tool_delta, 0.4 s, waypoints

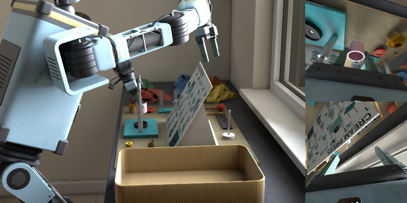R 225 335 1773, 23 97 -11, 46 0 89, 110. L -68 570 1913, 38 93 1, -3 0 100, 47. Base. Camera 654, -1 28 96, 100 3 0

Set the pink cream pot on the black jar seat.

R501499502501500501500 L540431462500500500498 B500500500
